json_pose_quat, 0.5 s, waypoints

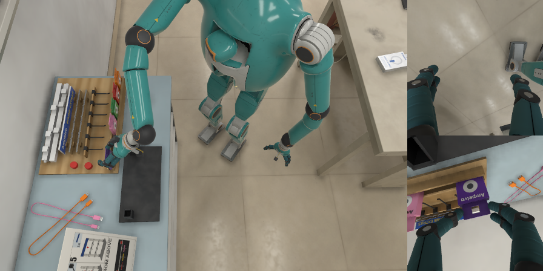R 666 -139 887, 47 -53 -71, 83 54 15, 46, tips 0 -30 146, 12 31 147, -12 36 147. L 29 364 351, 0 0 -100, 2 -100 0, 126, tips 0 75 145, 12 -74 147, -12 -74 147. Base. Camera 748 351 1916, -33 -23 -92, -62 79 3
{"right": {"position": [0.666, -0.139, 0.887], "rotation": [0.364, 0.464, 0.798, -0.121], "gripper": 0.046, "thumb": [0.000, -0.030, 0.146], "index": [0.012, 0.031, 0.147], "middle": [-0.012, 0.036, 0.147]}, "left": {"position": [0.029, 0.364, 0.351], "rotation": [0.001, 1.000, 0.012, 0.002], "gripper": 0.126, "thumb": [0.000, 0.075, 0.145], "index": [0.012, -0.074, 0.147], "middle": [-0.012, -0.074, 0.147]}, "base": [0.000, 0.000, 0.000]}

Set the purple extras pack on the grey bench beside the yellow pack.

{"right": {"position": [0.665, -0.137, 0.915], "rotation": [0.366, 0.466, 0.796, -0.120], "gripper": 0.031, "thumb": [0.000, -0.024, 0.145], "index": [0.012, 0.027, 0.146]}}
